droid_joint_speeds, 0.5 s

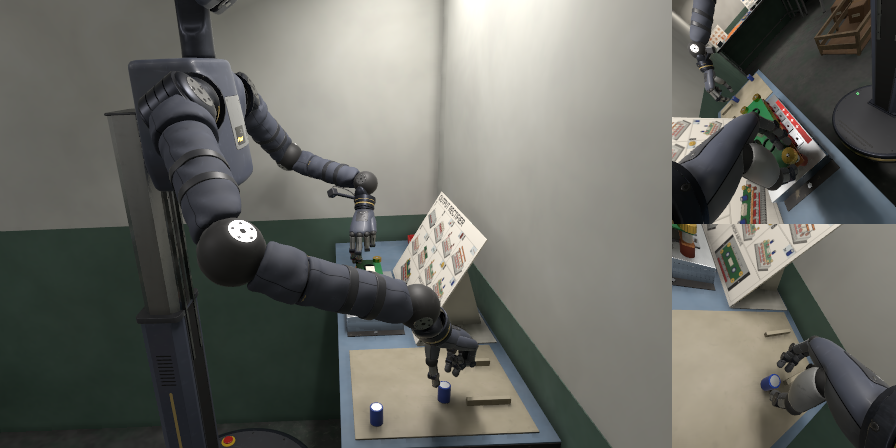R joints 35 51 -60 73 87 -34 -40, 542 -312 916, 0 0 -100, 74 67 0, 36, tips 15 21 125, 24 72 126, 6 73 125, -10 40 66, -22 39 60. L joints 22 48 -47 99 83 -66 -71, 390 183 959, 0 0 -100, 15 99 0, 31, tips 15 -24 124, 23 -70 126, 6 -69 125, -10 -40 66, -22 -39 60. Torso joints 923. Base. Camera 369 -1039 1475, -3 95 -32, 100 2 -4

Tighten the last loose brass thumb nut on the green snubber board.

[0.00, -0.01, 0.00, -0.01, 0.00, 0.00, 0.00, 0.62, 0.000, 0.000, 0.000, 0.000, 0.000, 0.000, 0.000, 0.000, 0.000, 0.000, 0.000, 0.000, 0.000, 0.000, 0.000, -0.03, 0.04, -0.02, 0.04, -0.03, 0.12, 0.12, 0.80, 0.000, -0.011, 0.000, -0.001, 0.019, 0.000, 0.000, 0.008, -0.001, 0.000, 0.000, 0.000, 0.000, 0.000, 0.000, 0.001, 0.000, 0.000, 0.000]
